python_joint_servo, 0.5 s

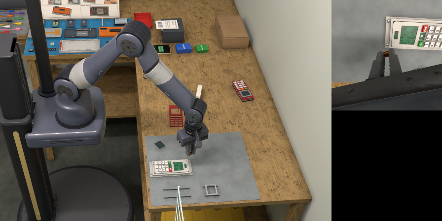R joints 25 48 83 0 49 46, 501 -200 65, 0 0 -100, -94 -33 0, 12. Torso joints 535. Base. Camera 223 -1339 1410, 11 71 -70, 99 -11 4
arm.servo_j([0.429, 0.842, 1.450, 0.005, 0.851, 0.801])
arm.gripper.move(0.012)
torso.move(0.535)
base.move(0.000, 0.000, 0.000)

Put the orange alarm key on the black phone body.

arm.servo_j([0.532, 0.788, 1.616, 0.005, 0.741, -0.215])
arm.gripper.move(0.009)
